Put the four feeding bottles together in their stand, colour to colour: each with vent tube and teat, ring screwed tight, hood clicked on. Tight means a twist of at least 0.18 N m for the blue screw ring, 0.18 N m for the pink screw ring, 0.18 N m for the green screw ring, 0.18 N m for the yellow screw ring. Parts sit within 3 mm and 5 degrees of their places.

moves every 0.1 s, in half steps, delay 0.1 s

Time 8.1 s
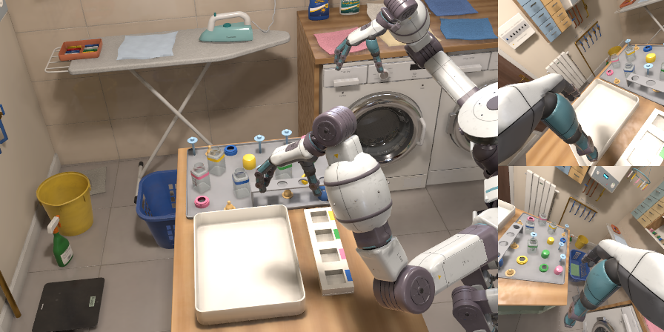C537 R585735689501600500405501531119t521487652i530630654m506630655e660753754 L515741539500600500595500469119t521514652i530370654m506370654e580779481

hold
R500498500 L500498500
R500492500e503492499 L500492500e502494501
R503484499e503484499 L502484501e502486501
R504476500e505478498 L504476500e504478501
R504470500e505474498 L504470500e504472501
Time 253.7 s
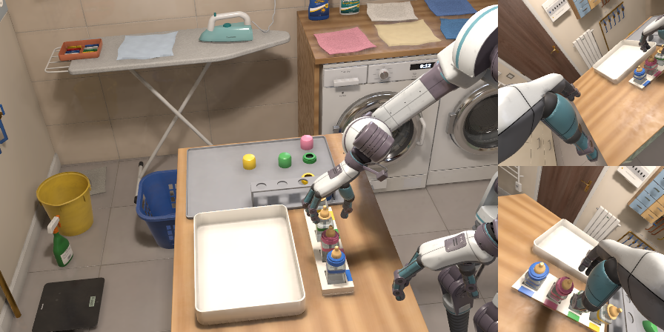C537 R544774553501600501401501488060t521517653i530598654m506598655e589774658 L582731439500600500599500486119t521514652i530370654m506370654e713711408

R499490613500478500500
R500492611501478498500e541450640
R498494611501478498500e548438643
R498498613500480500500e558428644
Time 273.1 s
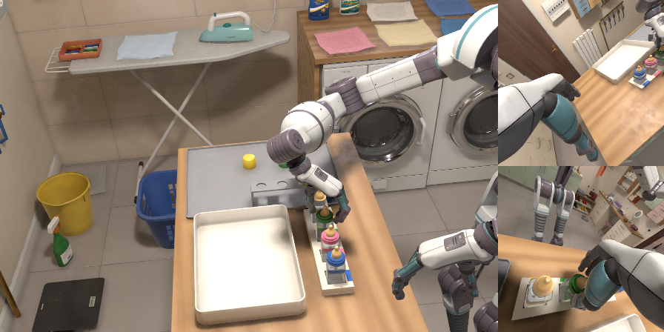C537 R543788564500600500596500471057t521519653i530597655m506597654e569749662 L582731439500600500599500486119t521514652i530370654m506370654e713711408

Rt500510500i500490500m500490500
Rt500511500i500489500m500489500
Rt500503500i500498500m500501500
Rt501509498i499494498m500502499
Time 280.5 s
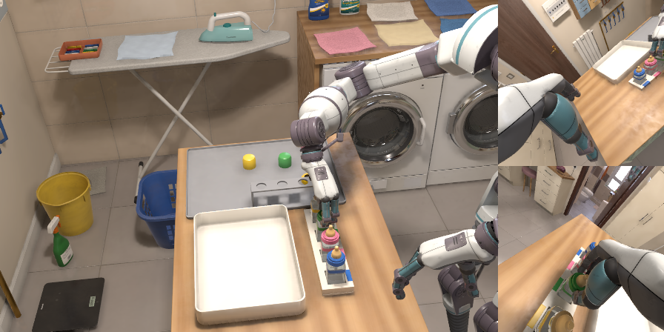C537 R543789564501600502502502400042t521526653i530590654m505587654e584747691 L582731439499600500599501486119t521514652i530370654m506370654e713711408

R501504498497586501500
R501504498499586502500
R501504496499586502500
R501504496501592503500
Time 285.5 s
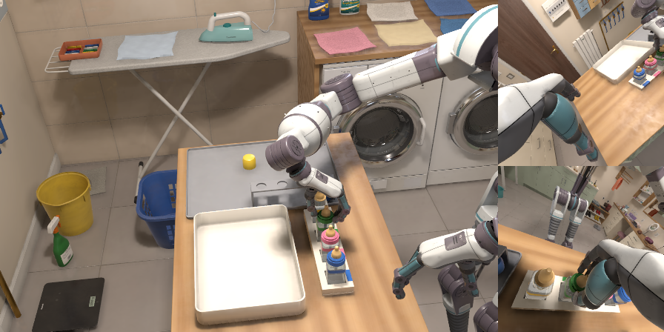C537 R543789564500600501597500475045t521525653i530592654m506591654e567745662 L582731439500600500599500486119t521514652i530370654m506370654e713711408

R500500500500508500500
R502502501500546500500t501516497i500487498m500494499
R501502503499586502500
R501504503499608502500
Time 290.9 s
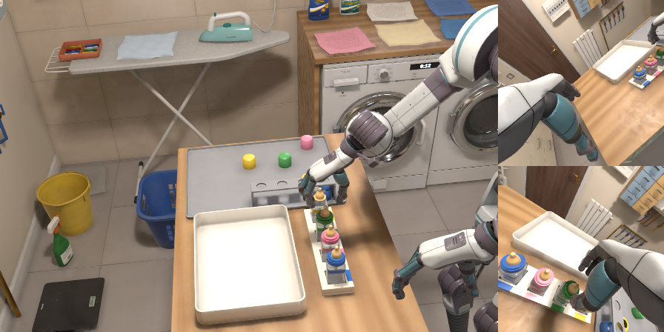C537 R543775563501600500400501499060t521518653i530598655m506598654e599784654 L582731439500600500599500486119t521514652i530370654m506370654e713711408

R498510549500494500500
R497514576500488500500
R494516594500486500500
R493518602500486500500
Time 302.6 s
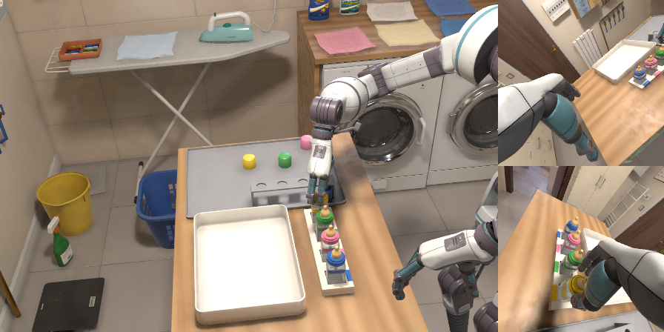C537 R542785585499600502480502402057t521519653i530597655m506597655e601752703 L582731439500600500599500486119t521514652i530370654m506370654e713711408

R499502502497400497500
R500504500499394497500
R498506499501388496500
R498510499503386497500
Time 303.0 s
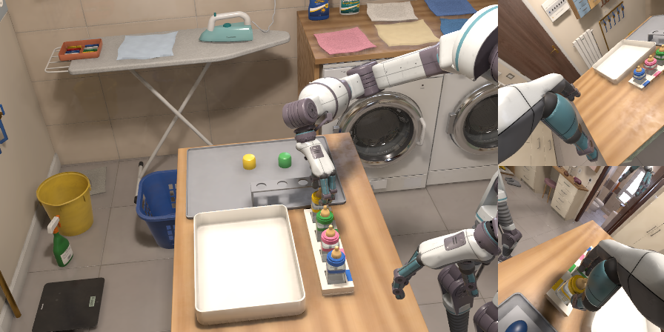C537 R542785585499600500551501414057t521519653i530597655m506597655e588752690 L582730439500600500599500486119t521514652i530370654m506370654e713711408

R498512499503390497500t501502500i500498500m500499500
R499508497503426499500t501505500i500495500m500495500
R499502497504468500500t501508500i500492500m500492500
Rt500511500i500490500m500489500
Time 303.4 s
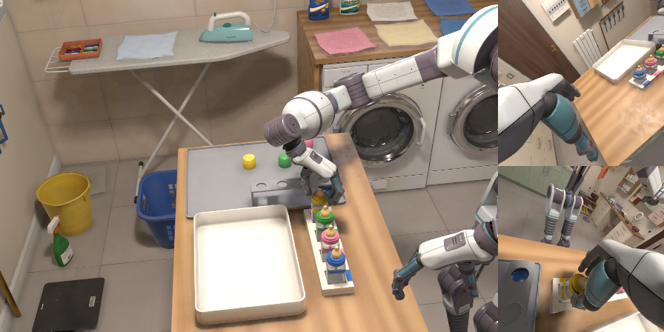C537 R542787585499600500592500461052t521522653i530594655m506594655e579752678 L582731439500600500599500486119t521514652i530370654m506370654e713711408

Rt500501500i500499500m500499500
Rt500505499i500496499m500501499
Rt501512498i500492498m500500499
Rt502517497i500489498m500496499
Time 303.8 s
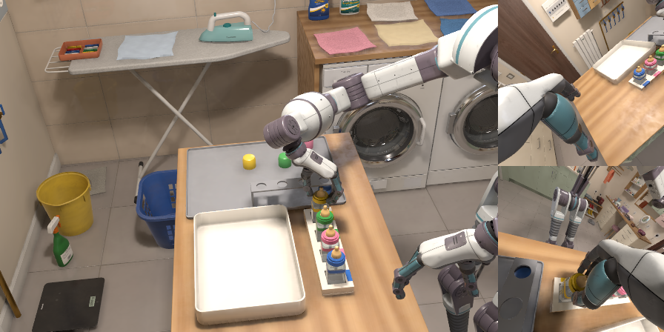C537 R542787585499600501593501462045t521525653i530591655m506590654e579752677 L582730439500600500599500486119t521514652i530370654m506370654e713711408

R500500500500506500500t502515497
R502502501500542500500t502517497i499486497m500494499
R501502503499586502500
R501504503497610501500
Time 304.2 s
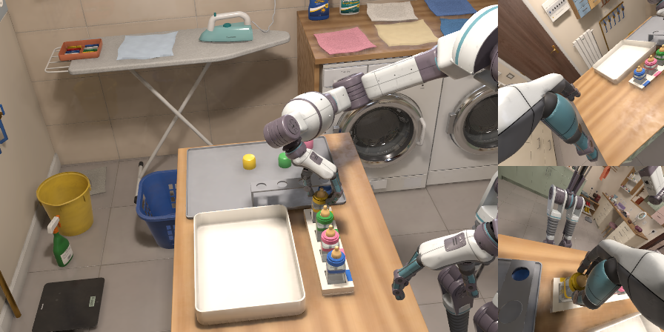C537 R542788585500600502583502444042t521527653i530590655m505588654e583752684 L582731439500600500599500486119t521514652i530370654m506370654e713711408

R501504503496616500500
R502504501496610500500
R501504498497604501500e571496572
R501504498497598501500
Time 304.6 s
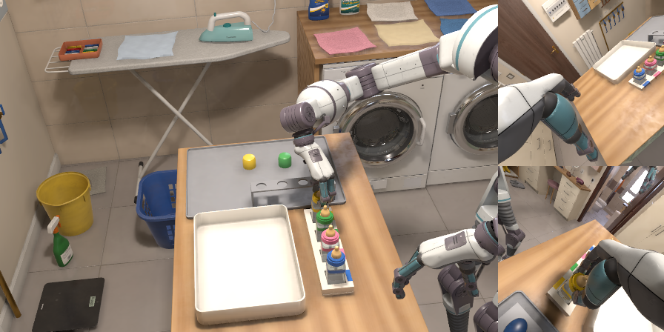C537 R542788585501600502517502402042t521526653i529590654m505588654e597752700 L582730439499600500599501486119t521514652i530370654m506370654e713711408

R501506498497594503500e563524531
R501506498499592504500
R501504496499594502500e547554488
R501504496501596503500
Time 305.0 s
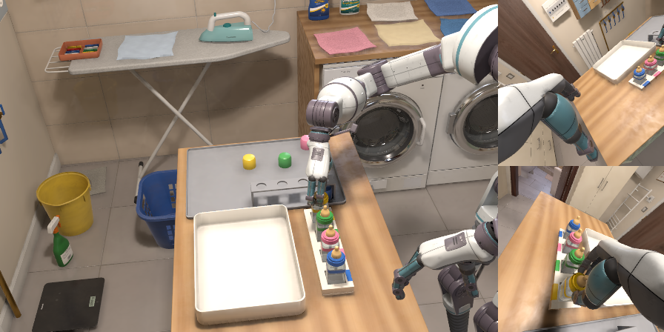C537 R542788585501600501451502413042t521526653i529590654m505588654e608758703 L582731439500600500599500486119t521514652i530370654m506370654e713711408

R500506496501602503500
R499506497501610503500
R499508497504614501500
R499508497504614501500
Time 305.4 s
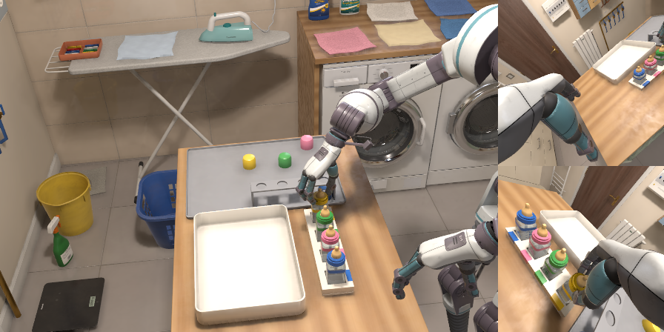C537 R541788585502600500404502471042t521526653i529589654m505588654e612776687 L582731439500600500599500486119t521514652i530370654m506370654e713711408

R500508496504582501500
R501508496506538502500
hold
R500508500
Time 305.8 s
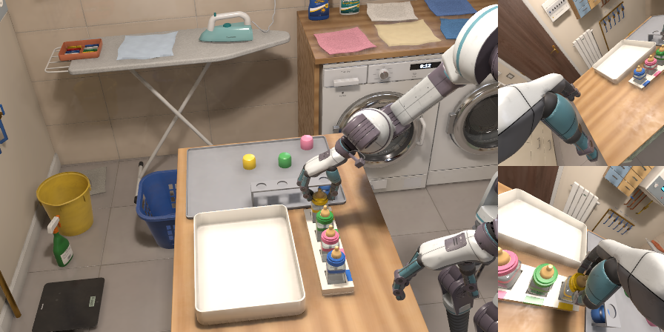C537 R541788584501600500402501518042t521526653i529589654m505588654e612784673 L582731439500600500599500486119t521514652i530370654m506370654e713711408

hold
hold
Rt503515497i500490498m501497499
Rt501506500i500496500m500499500
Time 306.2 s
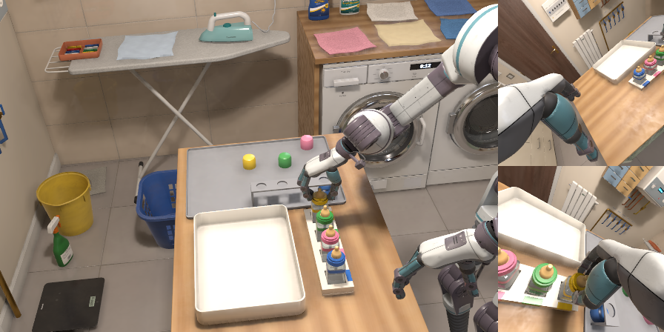C537 R541788585501600501402500518042t521526653i529589654m505588654e611784673 L582731439500600500599500486119t521514652i530370654m506370654e713711408

Rt500499500i500501500m500501500
hold
Ri500501500m500501500
Rt500499500i500501500m500501500
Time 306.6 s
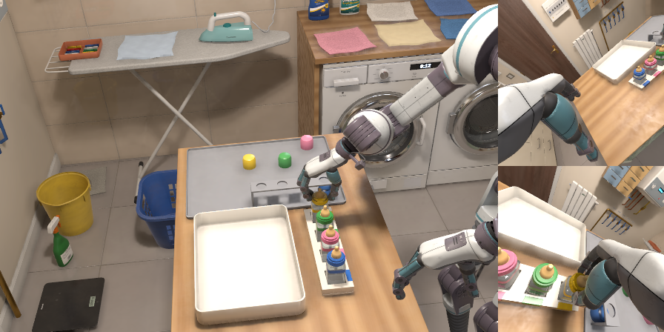C537 R541789584501600501402501518046t520524653i529591654m505589654e612784673 L582731439500600500599500486119t521514652i530370654m506370654e713711408

Rt500498500i500503500m500503500
Rt500496500i500504500m500504500
Ri500503500
Rt501498500i500501500m500503500
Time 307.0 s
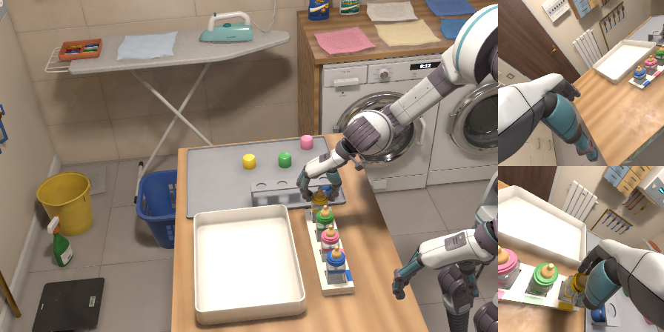C537 R541789584501600501402501518052t520521653i530594654m505592654e612784673 L582730439500600500599500486119t521514652i530370654m506370654e713711408

R500500500500496500500t501500500
R500492500498458499500t501498500i500502500m501504500
R500482500499414497500
R503480503499390497500t500499500
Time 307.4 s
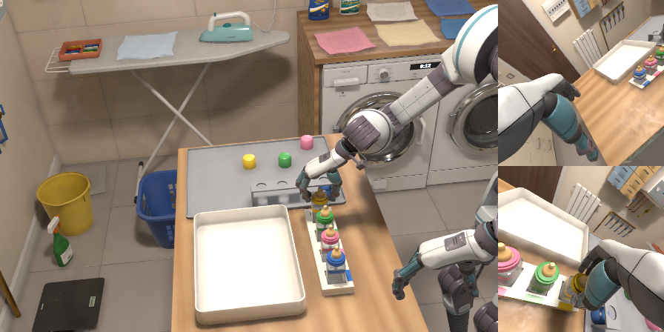C537 R541788584501600502400501498056t521519653i530596654m506596654e611778682 L582731439500600500599500486119t521514652i530370654m506370654e713711408

R503484503496386499500
R501492503494392498500
R499496502494400498500
R500498500494404498500e464412555
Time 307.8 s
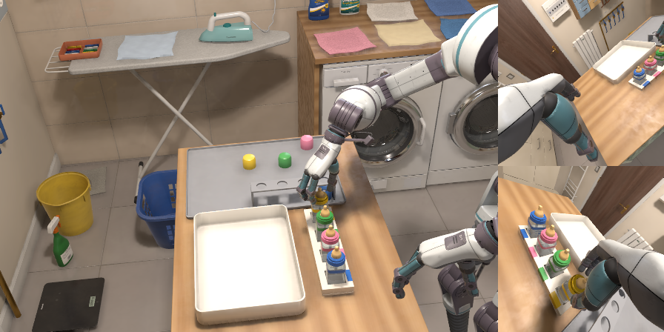C537 R542785585501600503432503427057t521519653i530597654m506597654e607759702 L582730439500600500599500486119t521514652i530370654m506370654e713711408

R499498502494406498500e455420534
R498498506496408499500
R499496504497406497500
R502500501500402496500
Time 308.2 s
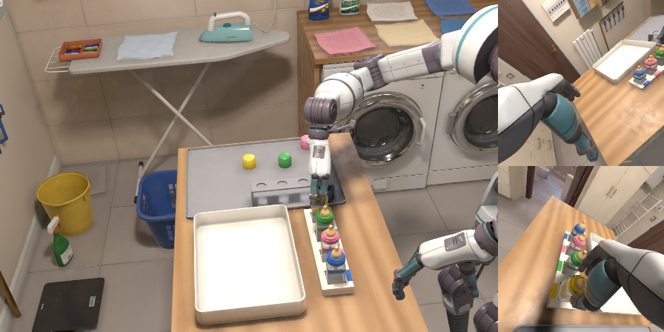C537 R542785585499600502493502400057t521519653i530597654m506597654e598748703 L582730439500600500599500486119t521514652i530370654m506370654e713711408

R498502499500396496500
R498506499501390496500
R498510499501386496500
R499514497503384499500t500501500
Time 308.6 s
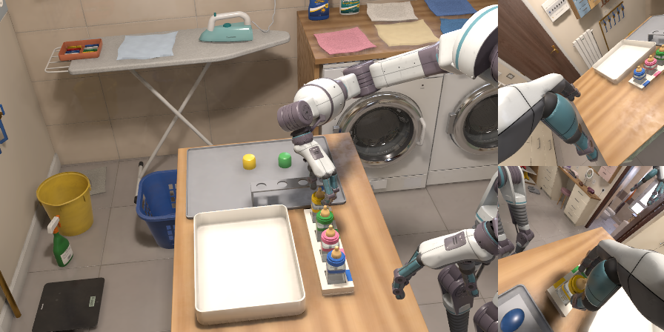C537 R542786586499600500564501424057t521519653i530597654m506597654e585750688 L582731439500600500599500486119t521514652i530370654m506370654e713711408

R499510497503416499500t500505500i500496500m500497500
R499502497503462497500t500508500i500493500m500493500
Rt500511500i500490500m500490500
Rt500510500i500490500m500489500
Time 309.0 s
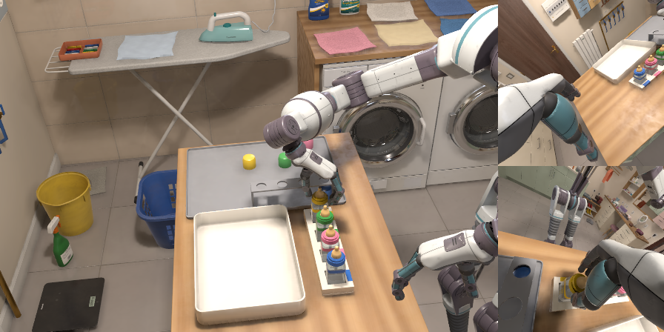C537 R542788585500600500593500462048t521524653i530592654m506593654e578750679 L582731439500600500599500486119t521514652i530370654m506370654e713711408

R502500501502500501500t501503499i500498499m500502500
Rt501510498i500495499m500502500
Rt502517496i500492498m500501499
R498500499500502500500i500490498m500497499
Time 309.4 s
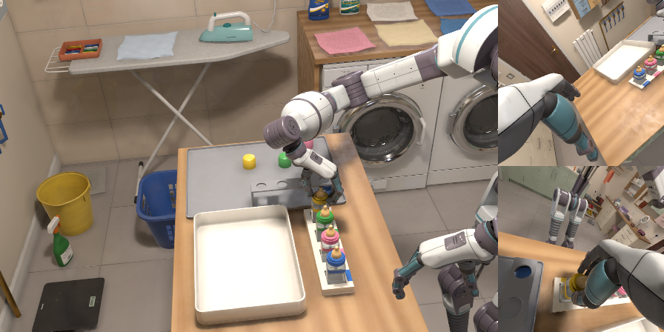C537 R542788585500600501593501462044t521526653i530591655m506591654e578750678 L582731439500600500599500486119t521514652i530370654m506370654e713711408

R500500500500534500500t502517497i500486498m500494499
R502502501500578500500i499486497
R503504503499606502500
R501504503497616501500m500496499
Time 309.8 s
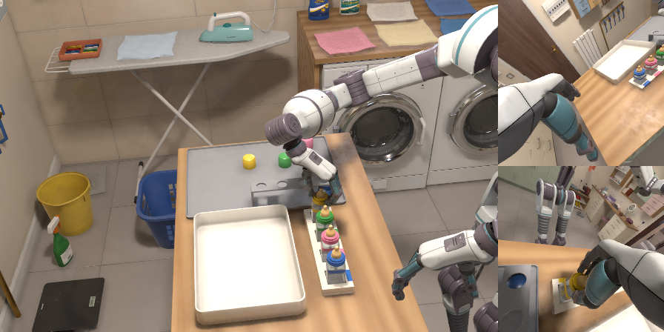C537 R542788585500600502580501440042t521527653i530590655m506589654e582751684 L582731439500600500599500486119t521514652i530370654m506370654e713711408

R501504503497612503500
R500504500497602503500
R499504497497596503500
R499504497497594501500e558516537
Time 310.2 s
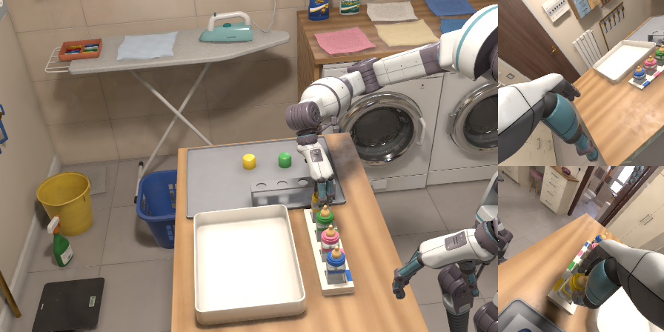C537 R542788585501600502504502400042t521526653i530589654m506588654e598748704 L582730439499600500599501486119t521514652i530370654m506370654e713711408

R501504498497592501500e556536517
R501504498499592502500
R501504498501592503500
R499504497501596503500e531576454
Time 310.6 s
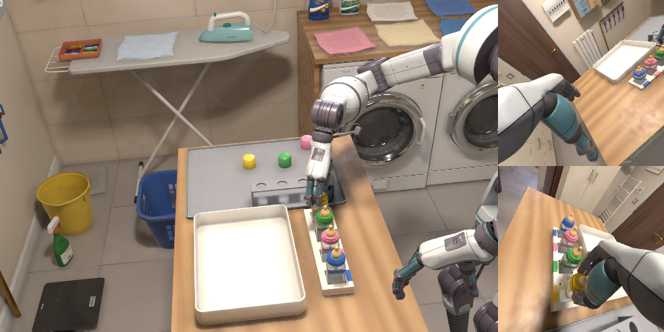C537 R542788585502600501441502419042t520526653i530589654m506588654e607757704 L582730439500600500599500486119t521514652i530370654m506370654e713711408

R499506497501604503500
R499506497503612503500
R498508499506616502500
R499508497504600501500
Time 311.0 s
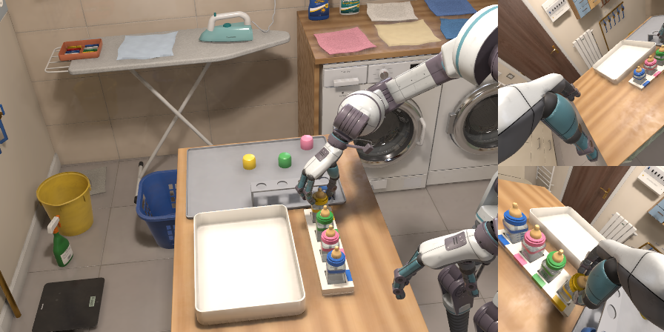C537 R541788585502600499402501483042t520526653i530589654m506588654e611777684 L582730439500600500599500486119t521514652i530370654m506370654e713711408

R500506496504556501500
R501506498
R499508502504502500500t504518496
hold
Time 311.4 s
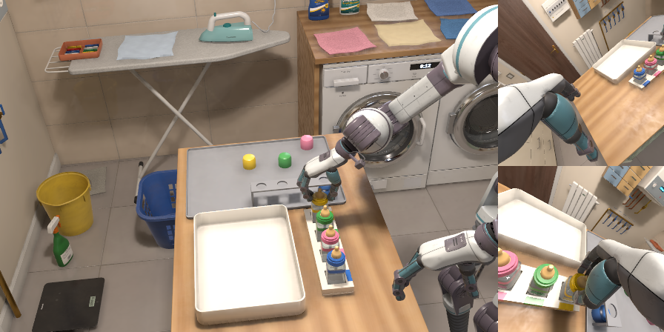C537 R541788584501600500402501518042t520526653i530589654m506588654e610782675 L582731439500600500599500486119t521514652i530370654m506370654e713711408

hold
Ri500489498m500498499
Rt502508499i500495499m500499500
R500506500t500499500i500499500m500500501
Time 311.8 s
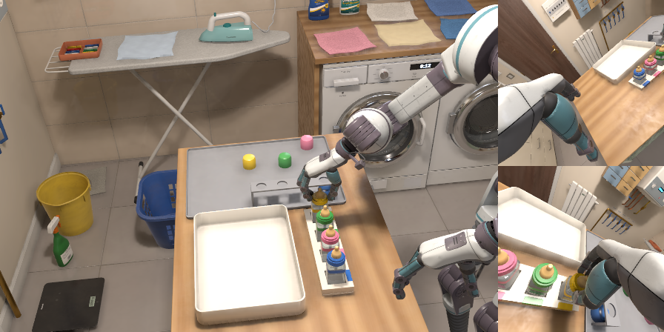C537 R541788584501600501402500518042t521526653i530589654m505588654e610782675 L582731439500600500599500486119t521514652i530370654m506370654e713711408

R500506500i500501500m500501500
hold
Rt500499500i500501500m500501500
Ri500502500m500502500
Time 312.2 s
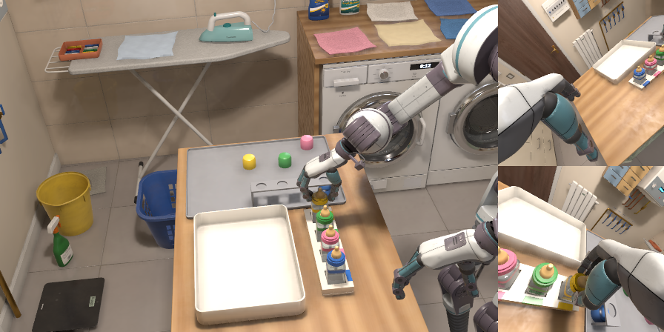C537 R541789585501600501402501518046t520524653i530591654m505590654e610782675 L582731439500600500599500486119t521514652i530370654m506370654e713711408

Rt500496500i500504500m500505500
hold
Ri500501500
Rt501500500m500500501
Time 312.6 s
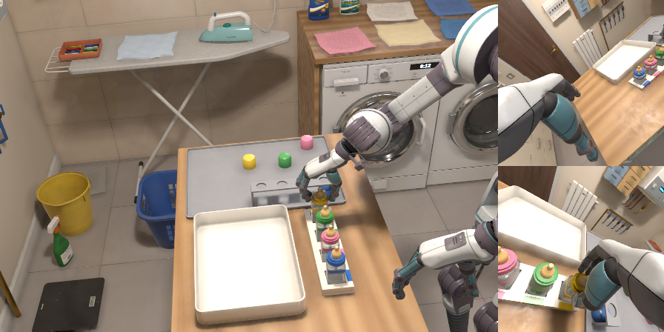C537 R541789584501600501402501518053t520521653i530595654m505594654e610782675 L582730439500600500599500486119t521514652i530370654m506370654e713711408

R500494500500470500500t501498500i500502500m500503500
R500484500501426498500m500503500e497440591
R501480503501396498500i500503500e494410622
R503484503496386499500
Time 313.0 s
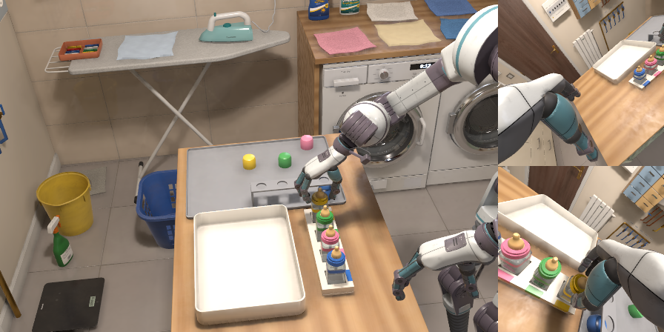C537 R541787584501600503401502484057t521519653i530596654m505597654e610777683 L582730439499600500599501486119t521514652i530370654m506370654e713711408

R505494504494388498500
R501494503494396498500
R500496500494404498500e470412555
R499498502494408498500e461418534
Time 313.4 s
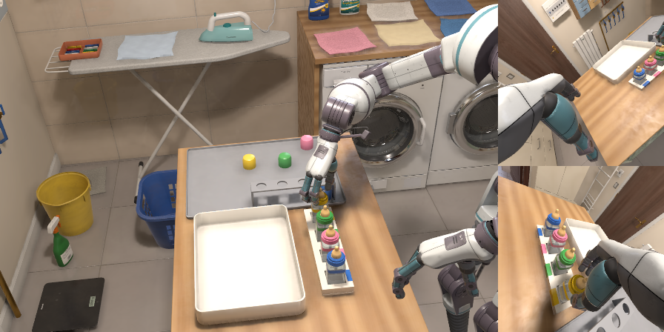C537 R542786584500600503449502414058t521519653i530597654m505598654e604752705 L582730439500600500599500486119t521514652i530370654m506370654e713711408

R499498504496412499500
R498496506497412497500
R501500503500408496500
R499500502499402497500
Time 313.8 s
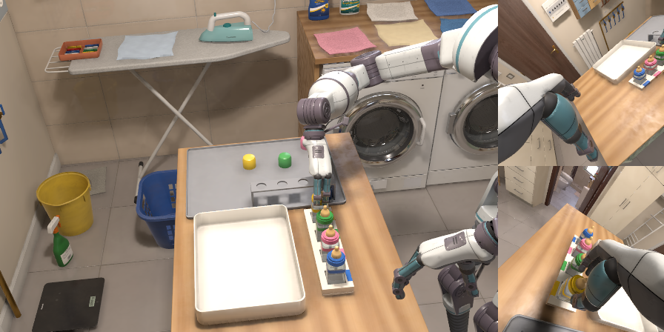C537 R542785585499600501512501401058t521519653i530597654m505598654e596746703 L582731439500600500599500486119t521514652i530370654m506370654e713711408

R498504499501394498500
R498510499503388497500
R499514497503384497500
R499512497503396497500t500503500i500498500m500498500
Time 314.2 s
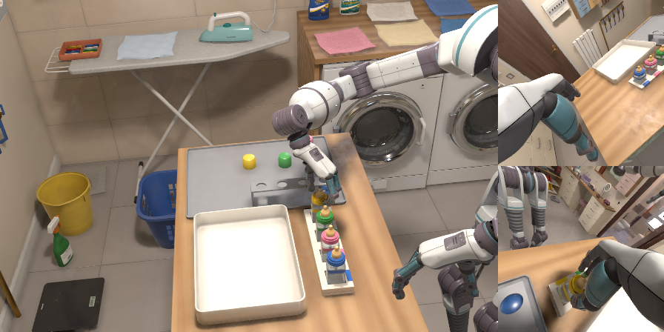C537 R542787585499600500579501439058t521519653i530597654m505598654e583749686 L582731439500600500599500486119t521514652i530370654m506370654e713711408

R498506499503438497500t500507500i500495500m500495500
R500500500t500510500i500491500m500491500
Rt500511500i500489500m500490500
Rt500499500i500501500m500501500
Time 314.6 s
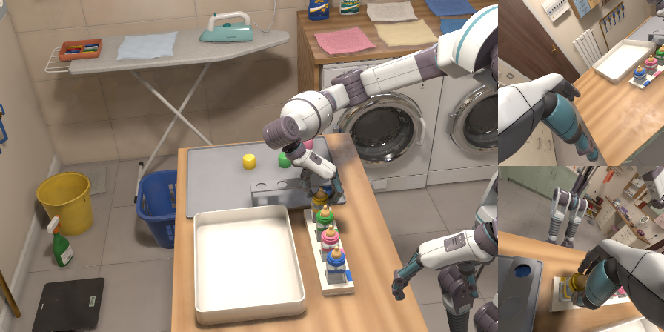C537 R542788585500600500593500462044t521526653i530591655m505589654e578749679 L582731439500600500599500486119t521514652i530370654m506370654e713711408

Rt501505499i500497499m500502500
Rt502513497i500494498m501500499
Rt502516497i500490498m501496499
R500500500500514500500
